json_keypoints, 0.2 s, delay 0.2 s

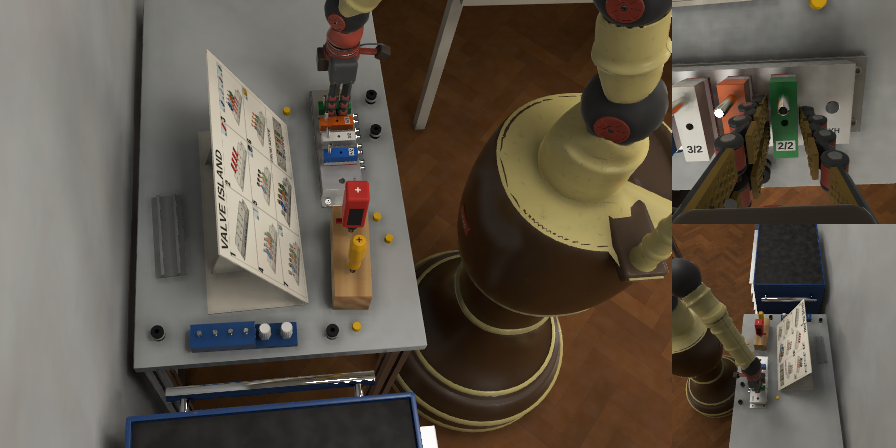R 439 -283 73, 1 0 -100, 0 -100 0, 27. Base. Camera 616 617 1280, -11 -45 -89, -99 10 7
{"arm": {"points": [437.5, -283.8, 192.7, 438.6, -259.7, 72.8, 438.5, -307.1, 72.6]}, "base": [0.0, 0.0, 0.000]}

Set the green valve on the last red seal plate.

{"arm": {"points": [437.9, -282.8, 227.6, 439.0, -258.5, 107.7, 438.9, -306.0, 107.5]}, "base": [0.0, 0.1, 0.000]}
